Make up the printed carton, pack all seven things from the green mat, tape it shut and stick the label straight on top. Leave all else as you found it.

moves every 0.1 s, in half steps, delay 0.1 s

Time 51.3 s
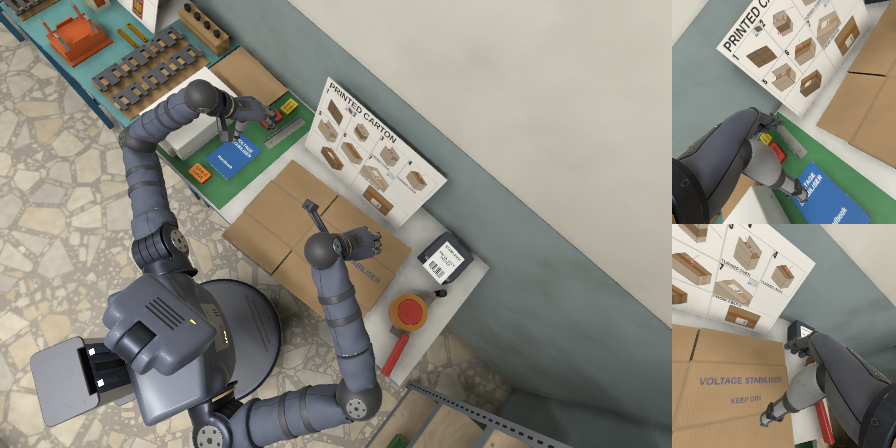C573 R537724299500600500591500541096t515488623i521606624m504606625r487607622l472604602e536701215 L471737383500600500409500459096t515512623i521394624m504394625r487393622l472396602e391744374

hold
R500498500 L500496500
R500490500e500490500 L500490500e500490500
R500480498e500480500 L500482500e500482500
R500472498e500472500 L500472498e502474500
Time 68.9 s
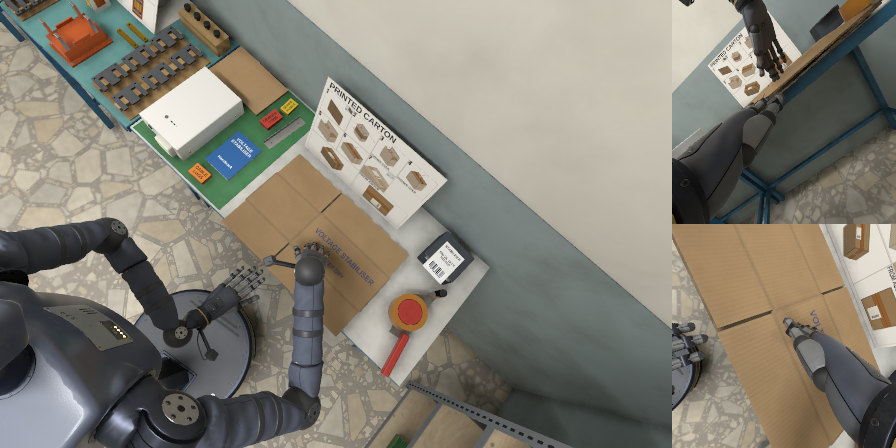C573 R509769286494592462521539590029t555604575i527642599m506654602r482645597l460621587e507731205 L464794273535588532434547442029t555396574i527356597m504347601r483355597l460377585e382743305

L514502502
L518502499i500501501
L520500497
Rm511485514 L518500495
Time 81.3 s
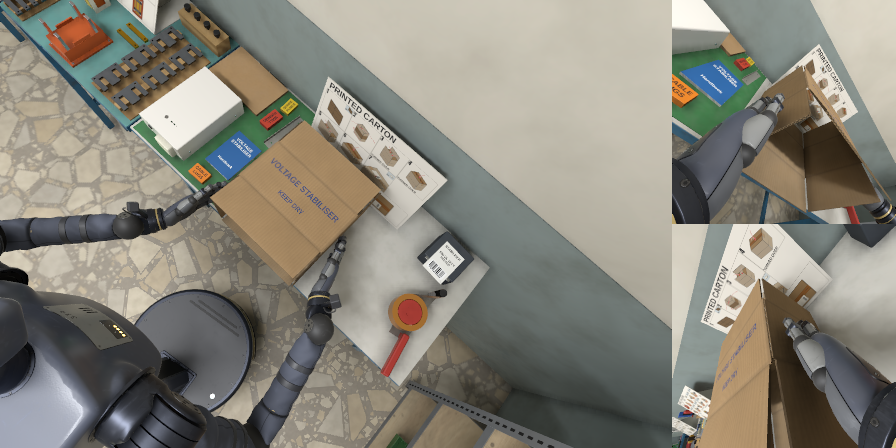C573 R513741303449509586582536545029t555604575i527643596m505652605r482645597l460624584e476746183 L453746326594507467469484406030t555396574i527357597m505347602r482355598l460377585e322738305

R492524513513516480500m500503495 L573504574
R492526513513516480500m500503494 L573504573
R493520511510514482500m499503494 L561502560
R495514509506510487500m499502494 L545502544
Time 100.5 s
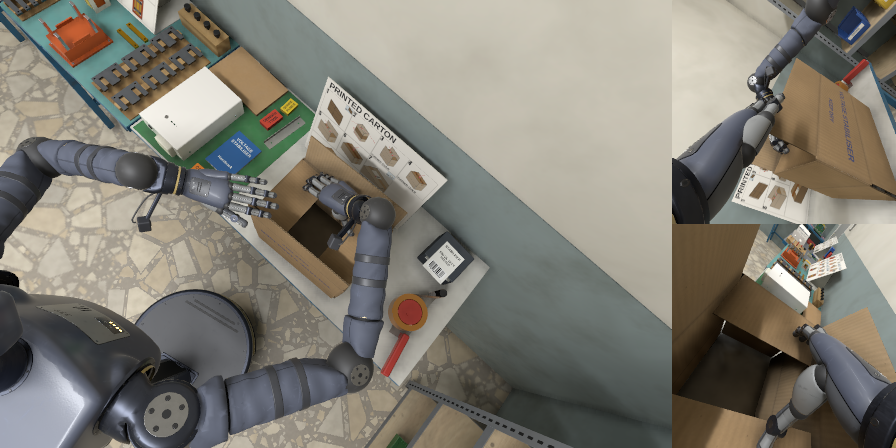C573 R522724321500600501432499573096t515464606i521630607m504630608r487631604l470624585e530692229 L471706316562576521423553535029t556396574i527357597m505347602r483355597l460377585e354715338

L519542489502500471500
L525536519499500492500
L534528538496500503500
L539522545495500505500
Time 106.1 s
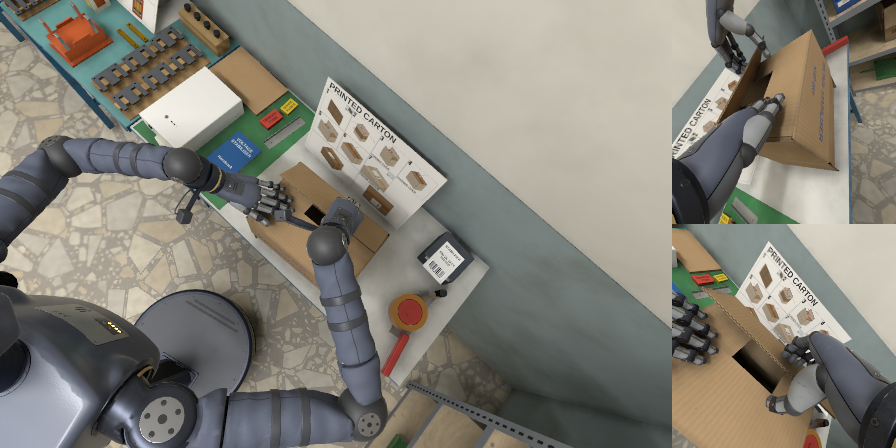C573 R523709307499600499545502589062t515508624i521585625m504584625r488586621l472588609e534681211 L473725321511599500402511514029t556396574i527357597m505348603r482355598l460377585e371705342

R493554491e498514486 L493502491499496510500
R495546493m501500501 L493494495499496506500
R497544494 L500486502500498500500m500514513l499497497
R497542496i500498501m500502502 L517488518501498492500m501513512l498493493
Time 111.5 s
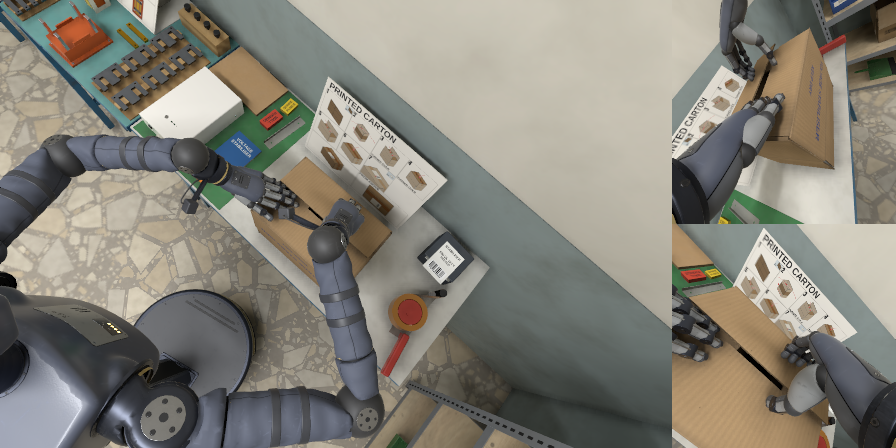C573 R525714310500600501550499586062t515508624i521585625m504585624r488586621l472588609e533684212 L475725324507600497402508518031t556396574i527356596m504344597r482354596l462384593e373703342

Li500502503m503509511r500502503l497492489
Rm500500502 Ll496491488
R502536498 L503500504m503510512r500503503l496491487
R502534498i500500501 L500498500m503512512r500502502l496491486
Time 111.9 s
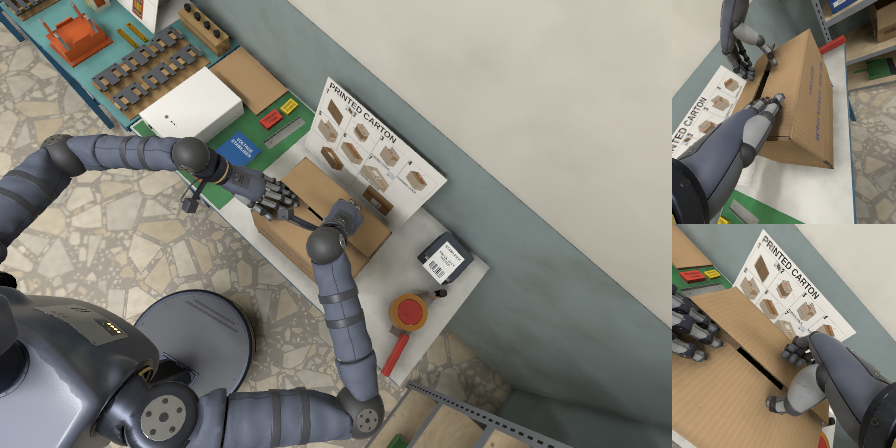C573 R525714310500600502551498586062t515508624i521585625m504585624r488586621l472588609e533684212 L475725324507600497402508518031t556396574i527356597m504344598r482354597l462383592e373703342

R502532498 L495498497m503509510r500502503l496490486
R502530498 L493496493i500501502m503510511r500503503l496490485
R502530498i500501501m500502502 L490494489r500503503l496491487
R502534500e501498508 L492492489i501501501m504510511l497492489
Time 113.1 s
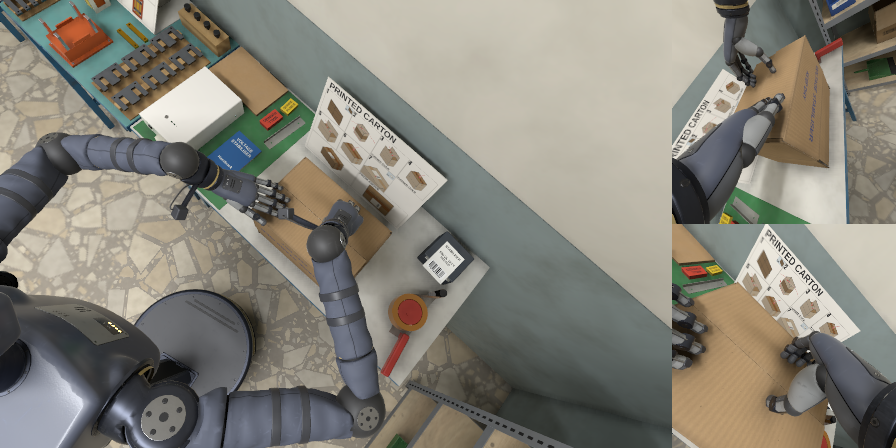C573 R525715310499600499550501586062t515509624i521585626m504585626r488586621l472588609e533684212 L471723321508600499402508517027t556396574i527356597m505351607r482355598l460377584e371703343

L507502505500498498500i500500499m501502502
Ri500501499 L516500512499498494500m500502502
L527504522499498490500m500501501
Rt499498500 L538508527498500486500m499496496
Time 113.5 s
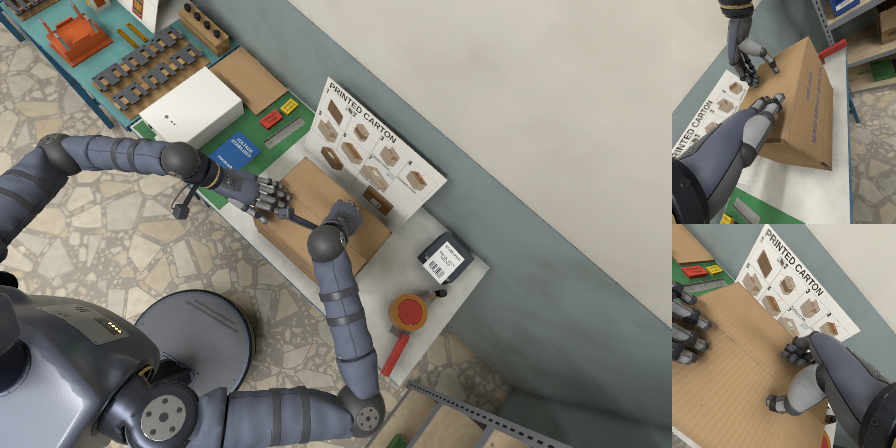C573 R525716310499600499550502586062t515509624i521586625m504586625r488586621l472588609e533684212 L473722322512599499402512516027t556396574i527357596m506353608r482355598l460377585e371704343

Ri500499500 L542516528496500484500m499495494
R502522500 L536522525496500486500m499495495
L522530515499500492500
R502516500m500503502 L511532507
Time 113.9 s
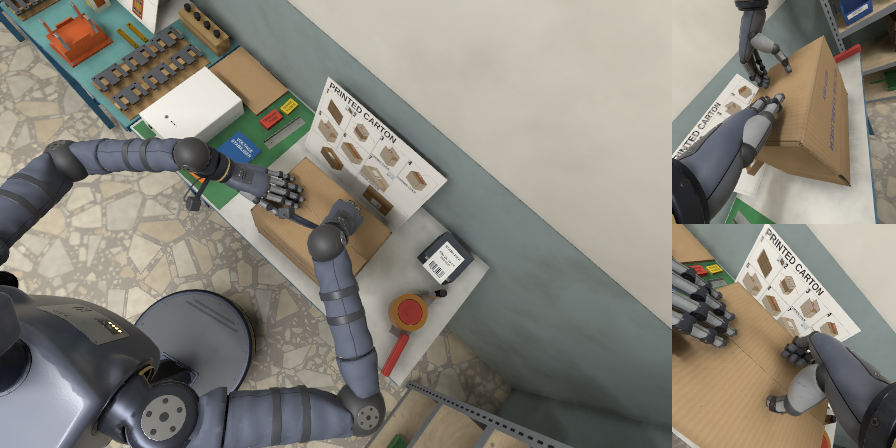C573 R525716310499600499551502586062t515509624i521586625m504585625r488586621l472588609e533684213 L481727328522598496404522516029t556396574i527357596m505347602r482355598l460377585e372708340

R502508498 L505528503
R505494493 L502522502m499501500
R512478484496506503500 L500518502500500502500i500501502m499501501
R526464466500516500500t501500500m500498500 L500514500i500501502m499503504
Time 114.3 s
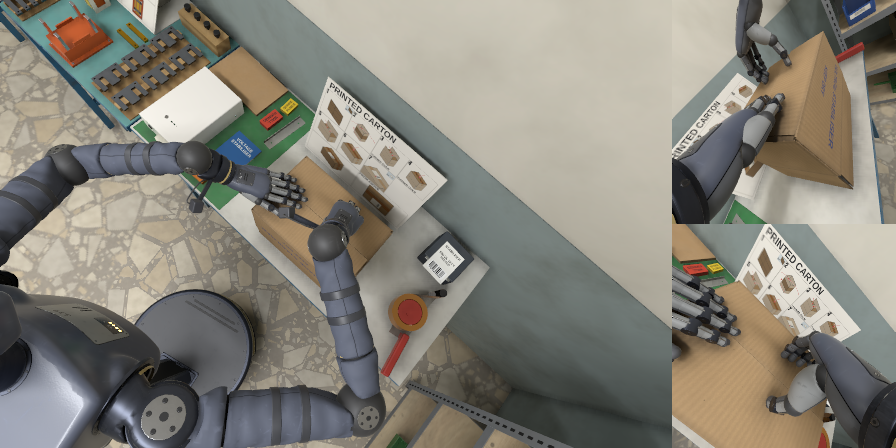C573 R525714309498600497551504586065t514508624i521586625m504589627r488586621l472588609e533683213 L482730328525597496404525515032t556396574i527354593m504344598r482354596l460377585e371710339

R540462438502528498500m500497499 Li500502503m500502503
R551466416502536498500t500501500 Li500504505m500505505r501503503
R556468407504540497500 Li500505506r501503504
R550474414504538497500 Li500505507m500505506
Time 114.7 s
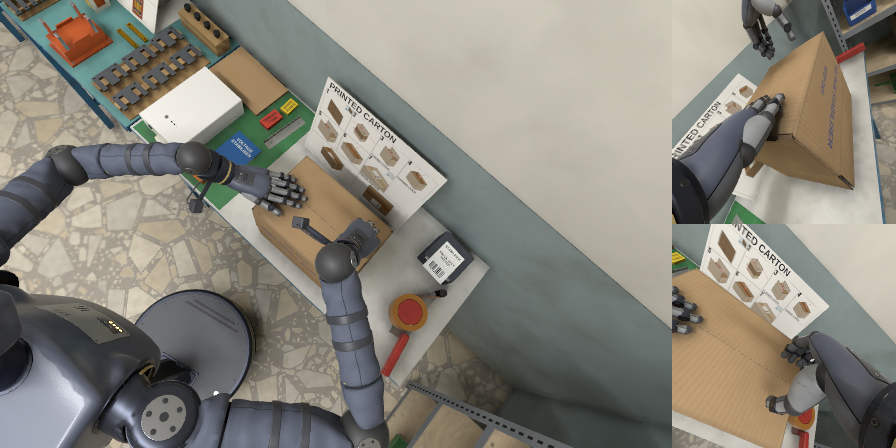C573 R536705291499600500572501570063t515508624i521586625m504586626r488586621l472588609e533678197 L482730328525597496405526515032t556396574i526354594m504344598r482354596l460377585e371711339

R539480434502530500500 Li501506507m500506508r501503504
R525488460500518500500 Li501504505m500506508
Lm500506507
R504502499 Lm500505506
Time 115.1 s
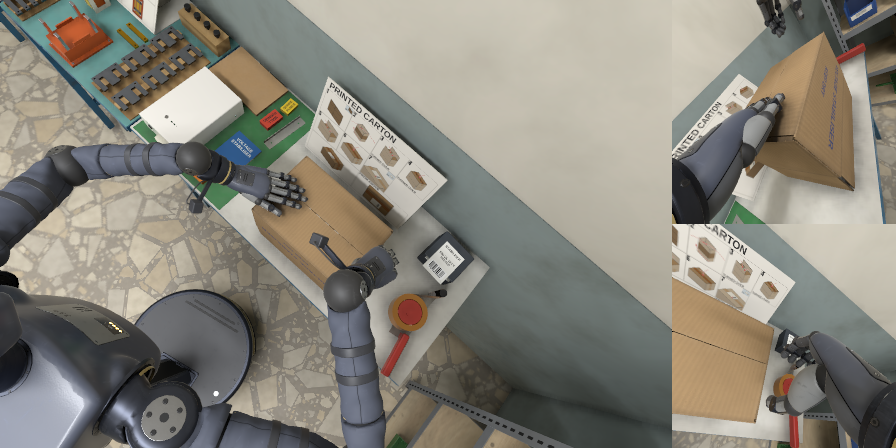C573 R541702281500600501582500558063t515508624i521586625m504586626r488586621l472588609e531675189 L482729328526597496405526515031t556396574i526356596m504345600r482355597l460377585e371711339

Li501503503
Lm500505506
R502500502 Lm500507507
R503498506500500498500 Li501504504
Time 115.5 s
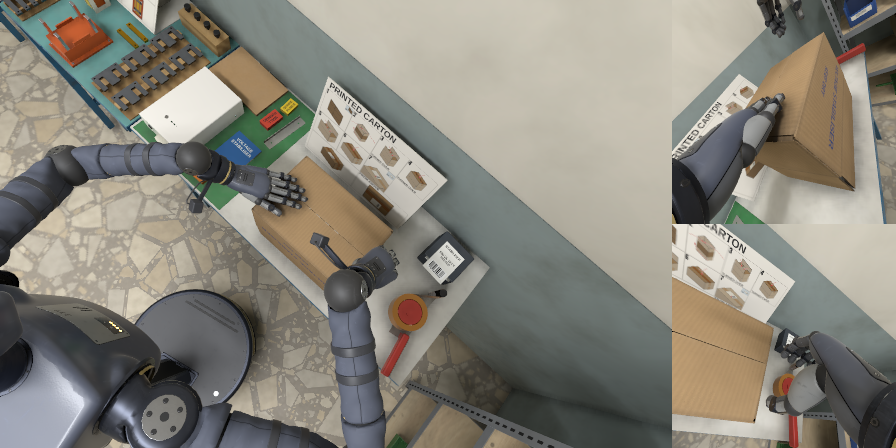C573 R541702281500600501581500558063t515508624i521586625m504586626r488586621l472588609e531675189 L482729328526597496405526515031t556396574i527356596m504345600r482355597l460377585e371711339

R506492515503500495500 Li501505505
R510484525507500493500 Lm500507507
R515478534509500491500e506514527 Lr501502502
R518474540510500486500e507524533 Lm500507508
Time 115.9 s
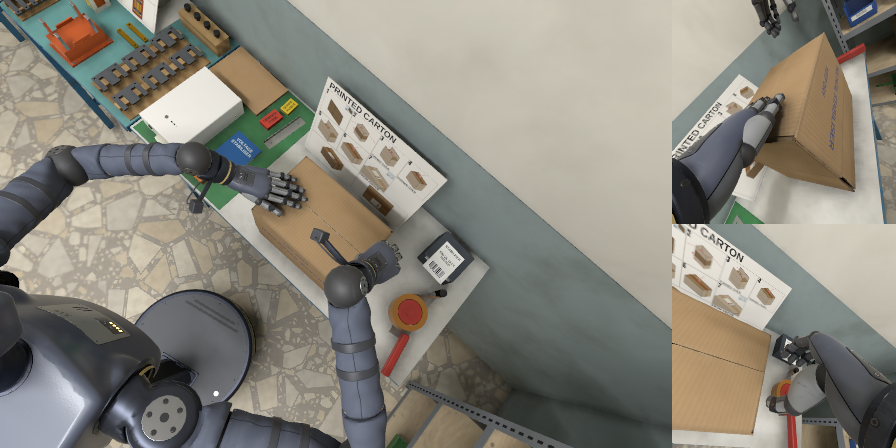C573 R544699286505600505581493558063t515508624i521586625m504586626r488586621l472588609e532676193 L482729328526596496405526515030t556396574i527357597m505346601r482355598l460377585e371711339

R521472546514500486500e505530538 Lm500507508
R525466549518502485500e504536542
R529464546520506485500e501546546
R534468542520510487500e497554549
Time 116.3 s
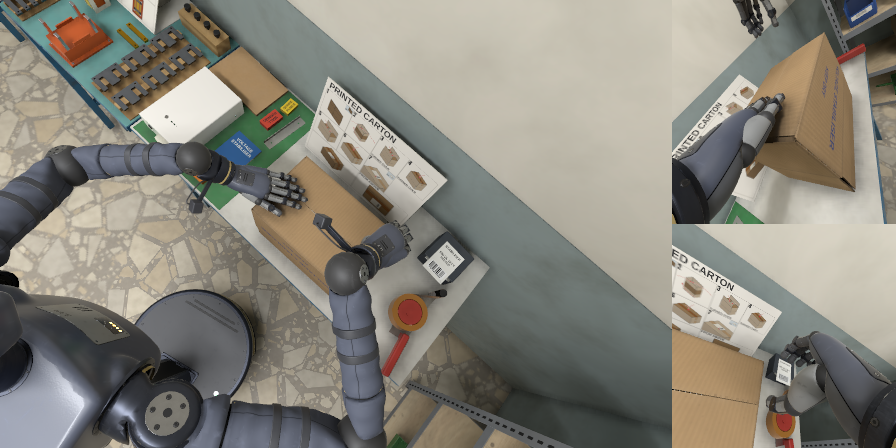C573 R549691297516597517581477554063t515508624i521586625m504586626r488586621l472588609e533684202 L482729328526596496405526515030t556396574i527357597m505346601r482356598l460377585e371711339

R543474532523514491500e491560548 Li500504504
R551484521523520495500e486566542
R559498506522526499500e478574544 Lm499508508r501501501
R567516488518530501500e469582541 Li500504505
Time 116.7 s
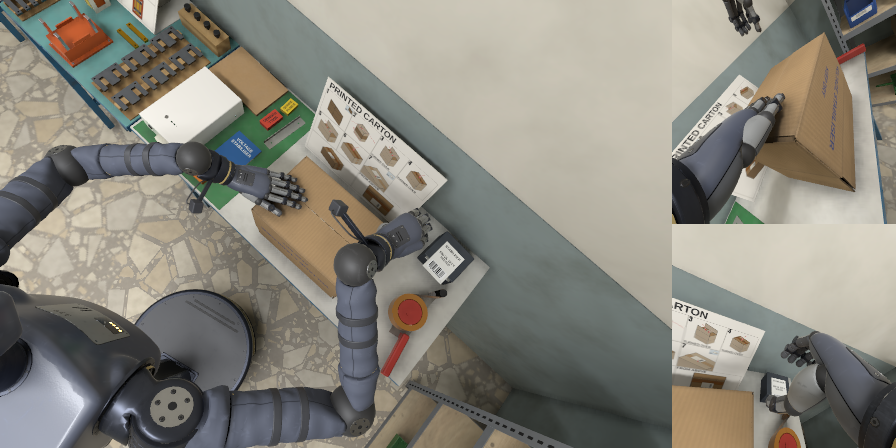C573 R559687302523593529585466540063t515508624i521586625m504586626r488586621l472588609e531695210 L482729328526596496405526515030t556396574i527357597m505346601r482356598l460377585e371711339

R574538469515536506500e462584534
R578562449510540511500e455584527
R575584429506544513500e448584519 Li500504504m499508509
R566604412501546518500e443582512 Li500503504
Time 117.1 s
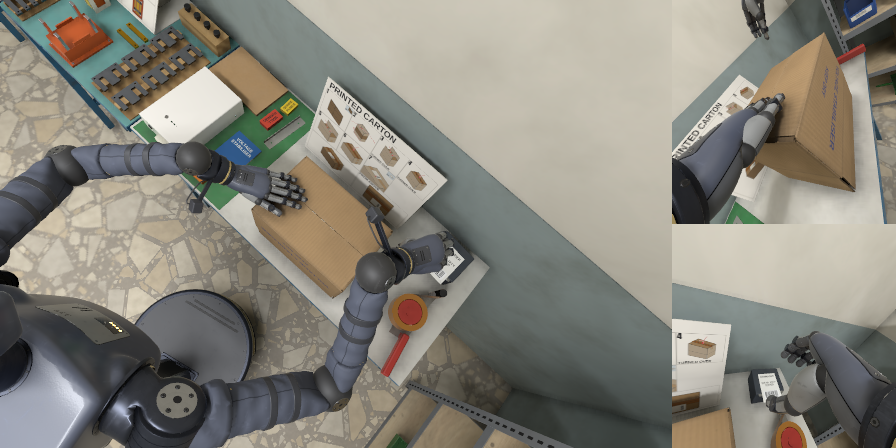C573 R577700291526591531595471507063t515508624i521586625m504586626r488586621l472588609e520718218 L482729328526596496405526515029t556396574i527357598m504346601r483356598l460377585e371711339

R554622397495546521500e440576504
R539632387491546521500e437570499 Li500503503
R524636382487546522500e437562495 Lm499508508r500500501
R507632380485542522500e440552492 Li500503503
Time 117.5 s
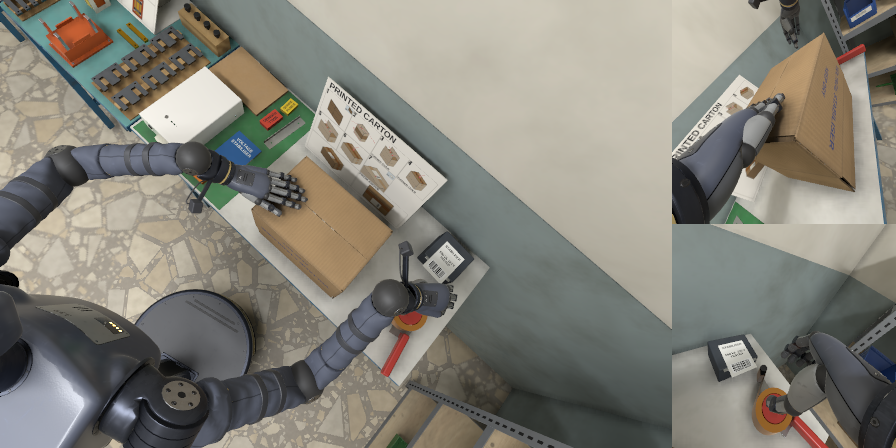C573 R585728265518597519596487474062t515508624i521586625m504586626r488586621l472588609e506733218 L482729328526596496405527515029t556396574i526358599m504346602r483355598l460377585e370711339

R494622386483536523500e444544492 Li500502502r500501500
R483606395485532520500e451536493 Li501502501m500508508r500499498
R479590410484526518500e458528492 Li501501501
R478570430488520514500e467520493 Li501501500r499499498
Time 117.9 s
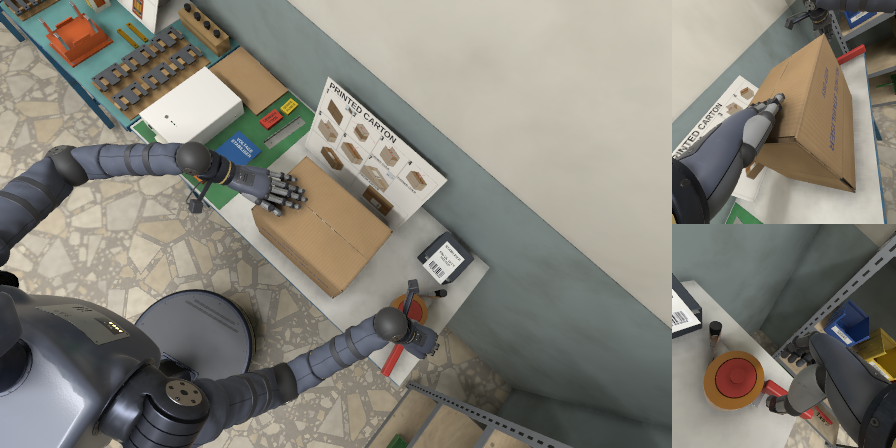C573 R582752241505600505588498452062t515508624i521586625m504586626r488586621l472588609e494742216 L482729328527596496405527516028t556396574i526358599m504347602r483356599l460377585e370711339

R483548450491514509500e477514495 Li501501500m500507507
R490526471493508507500 Li501501499r499498497
R497510490 Li501500498
Li501499497
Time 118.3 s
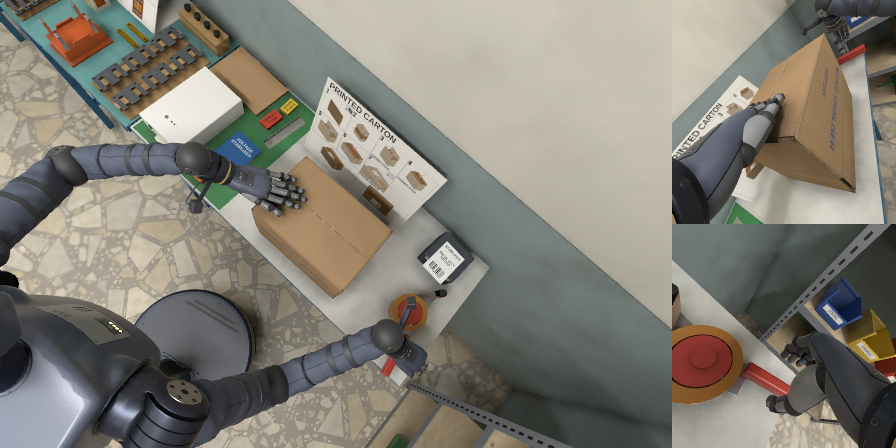C573 R579759233500600500584500446062t515508624i521586625m504586626r488586621l472588609e491744215 L482729328527596496405527516029t556396574i526358599m504347602r483356599l460377585e371711339

Li501498496r499498496
Li502498495r499498496
Li502497494r499498496
Li502497494r499498495
R500500502 Li501498495m501507508r499497494
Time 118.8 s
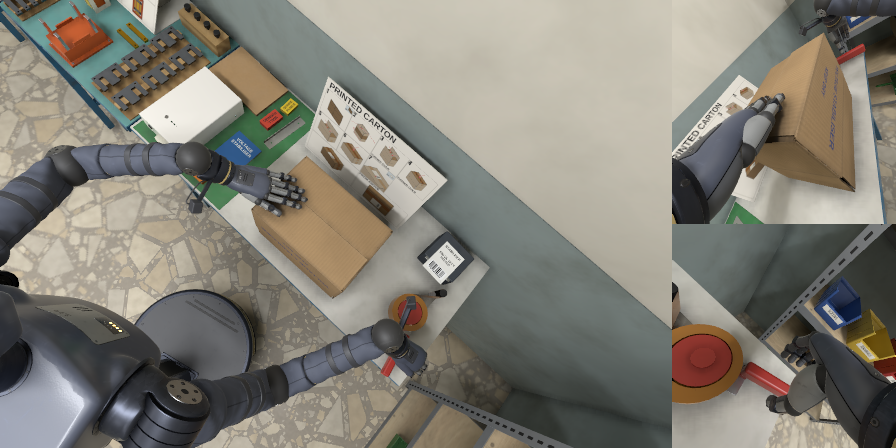C573 R579759233500600500584500446062t515508624i521586625m504586626r488586621l472588609e491744215 L482729328526596496405526516031t556396574i527354592m504346601r483355598l460377585e370711339

R501498504 Li501500498m501508509r499497494
Li499502503r500501501
Li499503505
R500502500 Li499502505m500510511r501502504
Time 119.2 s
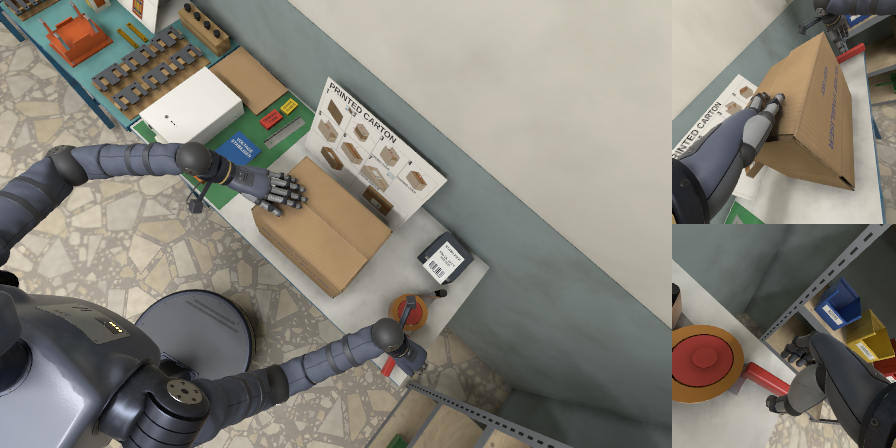C573 R579759234500600500584500446062t515508624i521586625m504586626r488586621l472588609e491744215 L482730328526597496405526515032t556396574i528353590m504344599r482352593l460377585e370711339

Li499502505r501502503
R500508500t500505500i500494500m500495499r500495500l500495500 Li499502504m500510511r500501502
R502520500 Li499503504
R502534500500502500500t500505500m500495500r500495500l500496500 Li499503504
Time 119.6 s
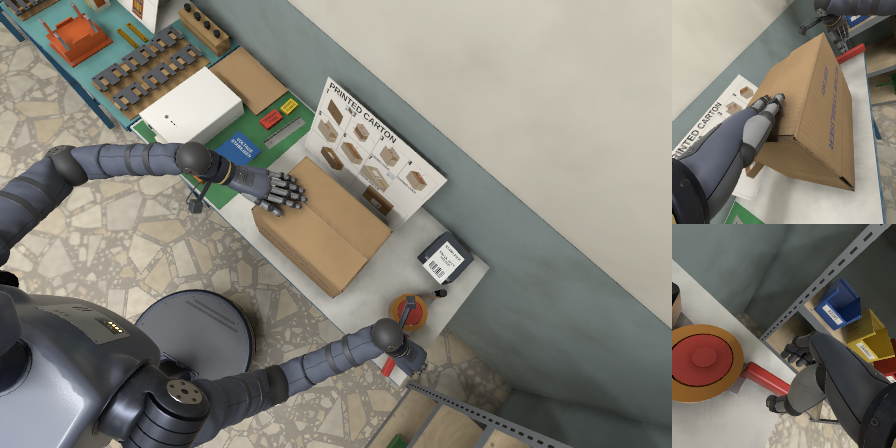C573 R578759233500600500584500446060t515509624i521584625m504585626r488585621l472586609e491744215 L482729328526596496405526515032t556396574i527354594m504345601r482355597l460377585e370711339

R502542500t500506500i500497500m500499500 Li499504505m501509509
R502544500t500501500i500499500m500498500l500499500 Li499504505
R502546500t500505500i500497500m500498500 Li499505506m501509509
R500542502t500499500i500501500m500499500 Lm501510510
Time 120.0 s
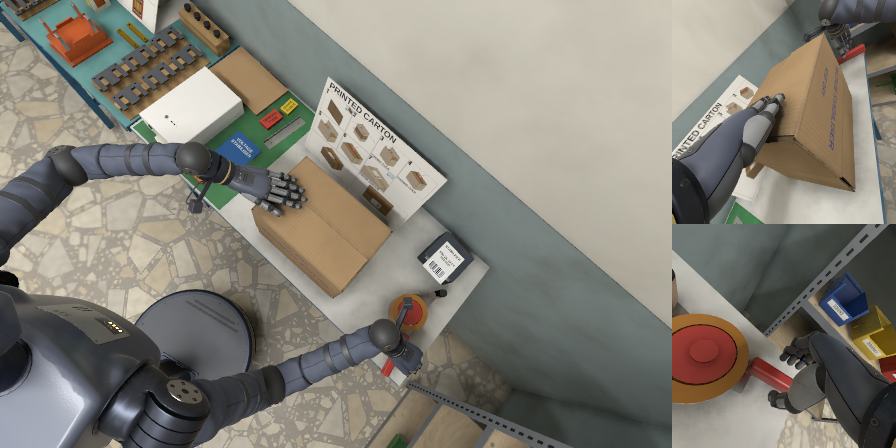C573 R579769233500600500584500446049t515515624i521579625m504580625r488580621l472582609e488746214 L482729328526596496405527516031t556396574i527355595m504346601r482355597l460377585e370711339

R500530502500502500500i500501500
R502518502 Li499505505m501510510
Lm501510510
R500502500
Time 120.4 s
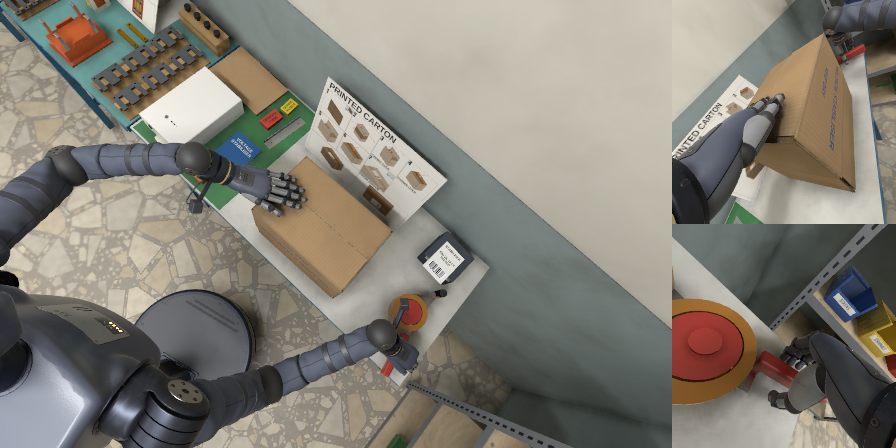C573 R579775233500600500583500445049t515515624i521579625m504579625r488580621l473582609e486746215 L482729328526596496405527516030t556396574i527356597m504347602r482355597l460377585e371711339

Li499504504
hold
Rt500507500i500493500m500493500r500493500l500493500
Rt500512500i500488500m500488500r500488500l500489500
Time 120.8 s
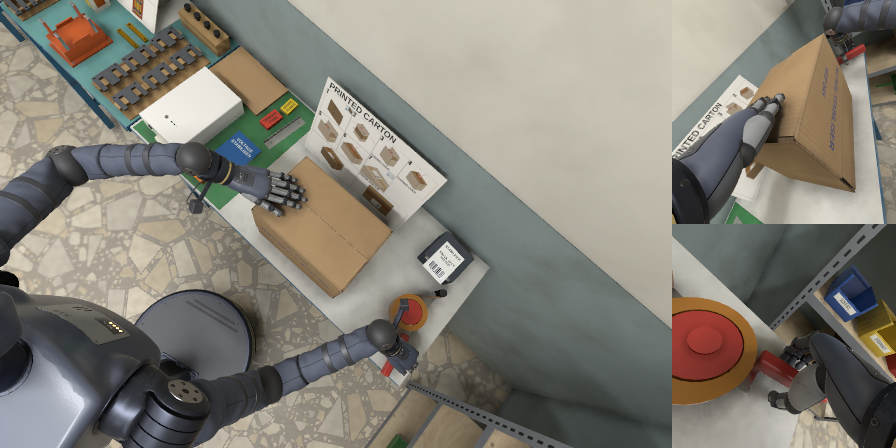C573 R579774233500600500583500445047t515516624i521578625m504578625r488578622l472580609e486746214 L482729328526596496405527515030t556396574i527357596m504347602r482355598l460377585e371711339

Rt500512500i500488500m500488500r500488500l500489500 Li499504505
Rt500511500i500488500m500488500r500488500l500489500
Rt500501500i500499500m500499500r500494500l500494500
Rt501511497i500494499m500497499r500495500l500494500
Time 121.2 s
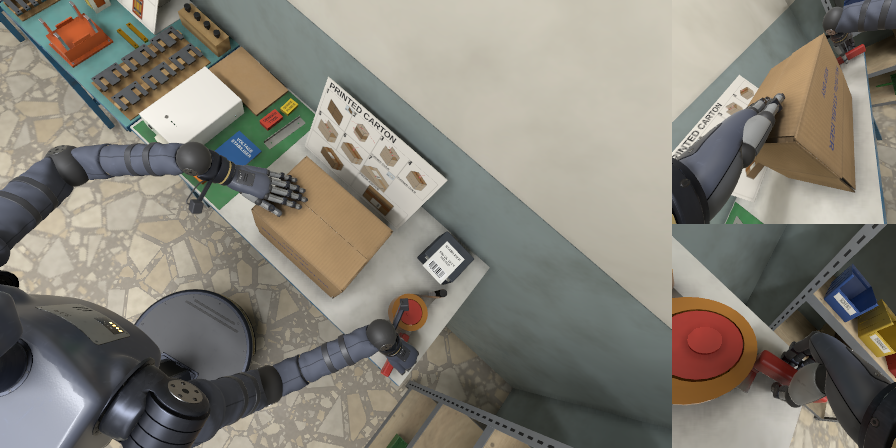C573 R579774233500600500583500445021t515529625i521564625m504564625r488564622l472567610e486746214 L482729328526596496405527515030t556396574i527356597m504347602r482355598l460377585e371711339

Rt502522492i500489496m500495497r500496500l500496500 Lm502510509
Rt504531488i499484495m500491497r500495498
Rt503529488r500494498l500497499 Li499504504
Rt503529488i499485495m500492498 Lm502511510
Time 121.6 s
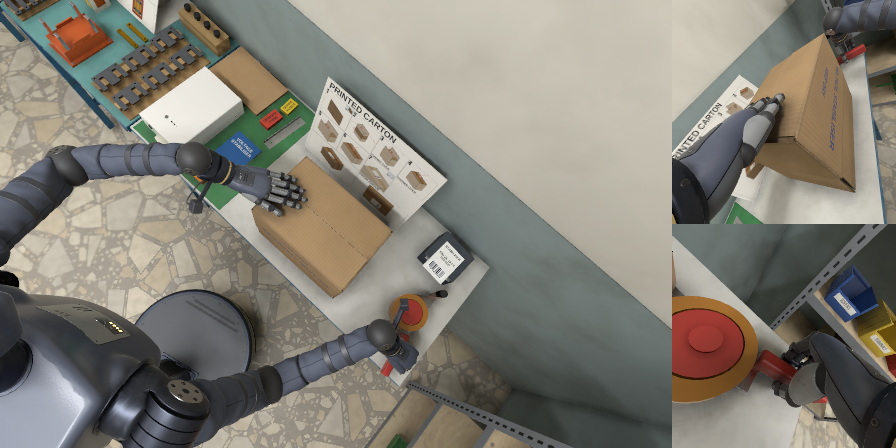C573 R579775233500600500584500445017t515531624i520563625m504563624r487563622l472563609e486746214 L482729328526596496405527515029t556396574i527357597m504347602r482355598l460377585e371711339

Lm501511511
Rt503527489i500486495
R496500499500502500500t503525491i500487496m501494498l501499500 Lm501511511
R487500494500506500500t502522492i500488496r501496499
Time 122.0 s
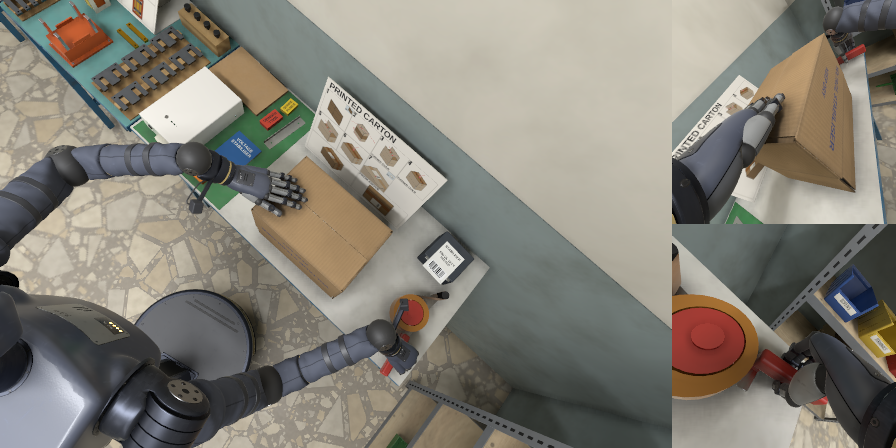C573 R578774233500600500583500445017t516531624i521563625m504563625r487562622l472562609e486746214 L482729328526596496405527516029t556396574i527357597m504347602r482355598l460377585e371711339

R473500484500512500500t501521492i500489496m501495498
R458500474500518500500t500519493
R447500467500520500500
R445500465500520500500i499489497
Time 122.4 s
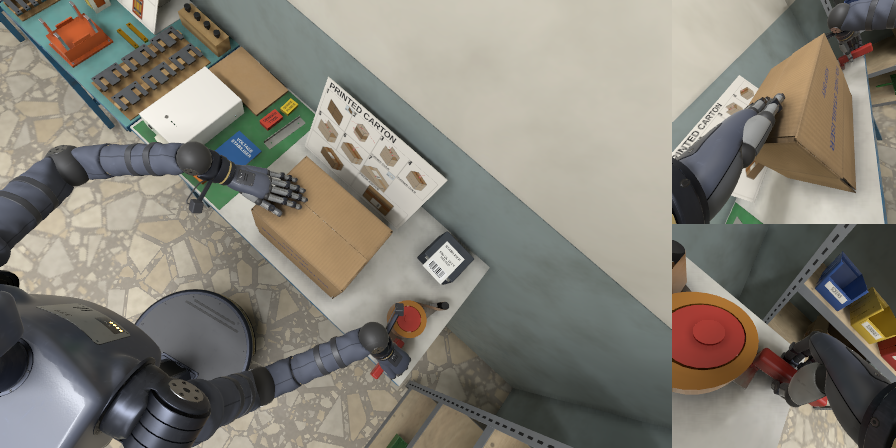C573 R570774228501600501577500436017t517531624i521563625m504563625r488561622l473561609e479749213 L482729328526596496405527516029t556396574i527357597m504347602r482355598l460377585e371711339

R449500467498520500500t499519493
R451500471498520502500
R458502476500516502500e472508490
R471502484500512500500 Lm501511511
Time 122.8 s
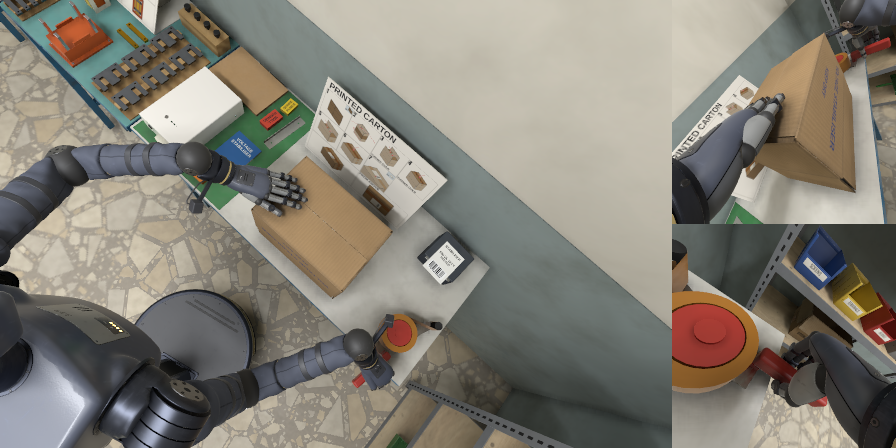C573 R560774221500600500567500426017t517531624i520563625m504563625r488561622l473561609e471752211 L482729328526596496405527516029t556396574i527357597m504347602r482355598l460377585e371711339

R484500490
Rt498519493
Li498503503m501510511
hold
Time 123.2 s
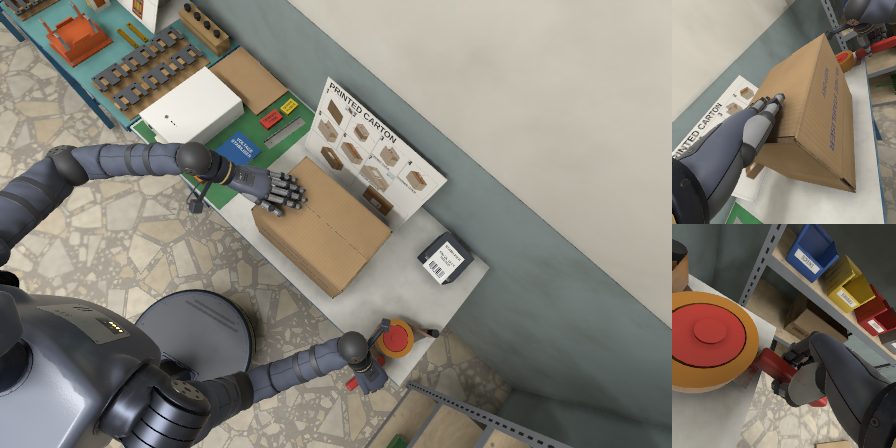C573 R557774220501600500565500424017t516531624i520563625m504563625r488561622l473561609e469752211 L482729328526596496405527516029t556396574i527357597m504347602r482355598l460377585e371711339

R500500502
Rt498514496i500491498m500497499r500498499 Li499503504m501511511
Rt499505499i500497499m500499500r500499500 Lm501512512
Rt500499500i500501500m500501500r500501500l500501500
Rt500498500i500502500m500502500r500502500l500503500
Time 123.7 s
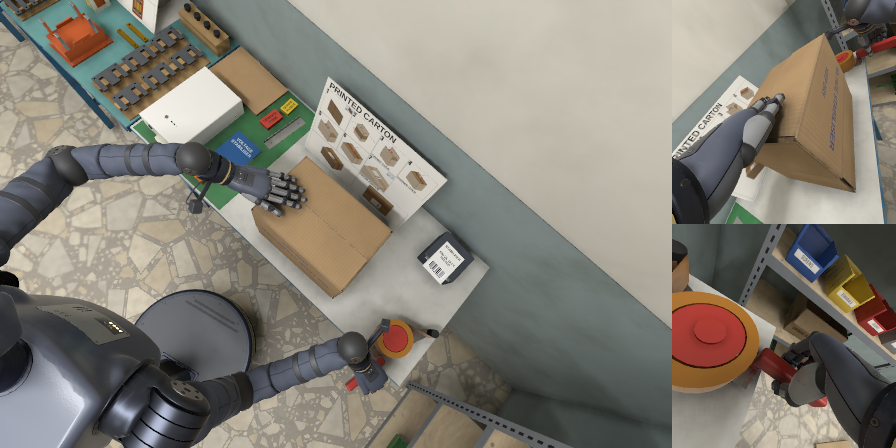C573 R557774220501600500565500424018t516531624i520564626m504563625r487562622l473561609e469752211 L482729328527596496405527516030t556396574i527356596m504347603r482355598l460377585e370711339

Rt500497500i500503500m500503500r500504500l500504500 Lm501512511
Rt500496500i500504500m500504500r500505500l500505500
Rt499489500i500511500m500512500r500510500l500513501
Rt499481500i500518500m500515500r500515500l500522500 Li499503503m502509508
